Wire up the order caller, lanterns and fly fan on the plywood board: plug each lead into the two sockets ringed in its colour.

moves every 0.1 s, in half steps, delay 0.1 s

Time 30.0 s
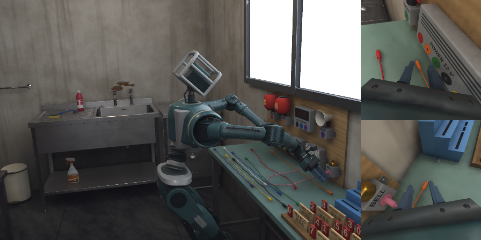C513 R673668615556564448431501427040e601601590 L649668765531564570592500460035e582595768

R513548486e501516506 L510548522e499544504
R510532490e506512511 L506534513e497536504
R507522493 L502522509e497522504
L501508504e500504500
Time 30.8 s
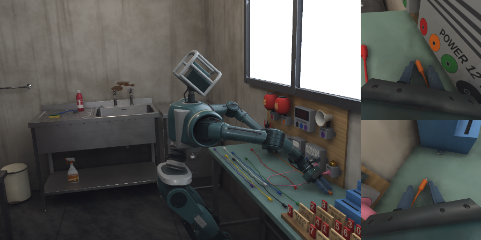C513 R675680612556565448431501427040e602606592 L651679770530564570592500461035e582605768

hold
R500502500500500502500
hold
hold
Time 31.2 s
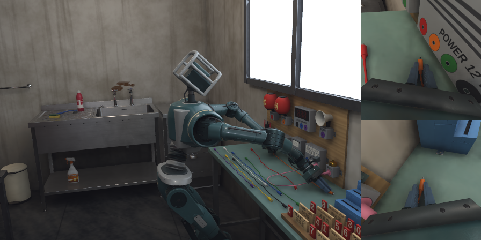C513 R675680612556564448431501427014e602606592 L651679769531564570592499461012e582605768

hold
hold
hold
hold
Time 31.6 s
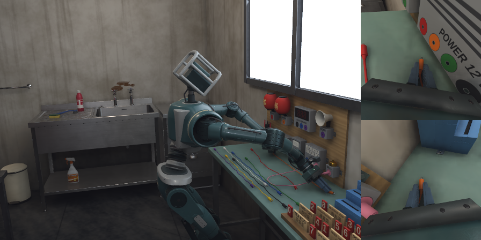C513 R675680612556564448431501427012e602606592 L651679769531564570592499461011e582605768

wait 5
R491488496498498500500 L493492495
R476468497498494500500 L486478487500504502500
R455442500500490500500 L474458479500506500500
R435426502500488500500 L461450472500508500500
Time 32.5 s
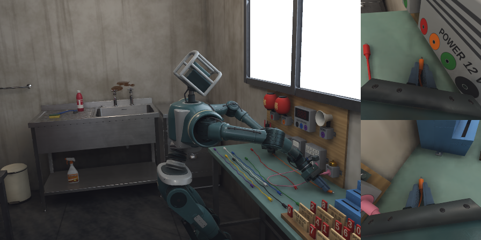C513 R673677612557564449433500426012e601604590 L650678768531564570591500459011e582603769

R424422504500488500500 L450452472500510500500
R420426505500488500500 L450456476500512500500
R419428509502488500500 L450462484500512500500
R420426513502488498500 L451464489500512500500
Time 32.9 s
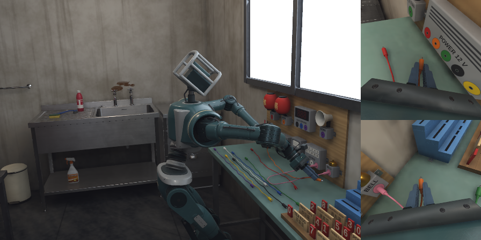C513 R658661613562564455440501420012e592596577 L640667762537564567588500452011e579595775

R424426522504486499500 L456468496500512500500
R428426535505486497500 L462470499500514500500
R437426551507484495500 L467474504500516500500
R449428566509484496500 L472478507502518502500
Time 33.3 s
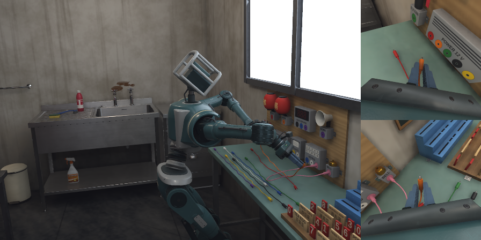C513 R641645618567564463449505414014e584592568 L631660761544564563583499444011e574588782

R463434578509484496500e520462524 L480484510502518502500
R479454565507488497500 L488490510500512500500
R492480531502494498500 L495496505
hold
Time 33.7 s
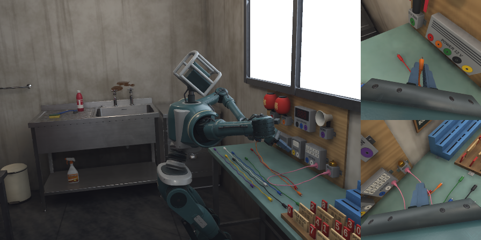C513 R633632632573564475459511409000e586586572 L626656762550564558575500434011e568584788

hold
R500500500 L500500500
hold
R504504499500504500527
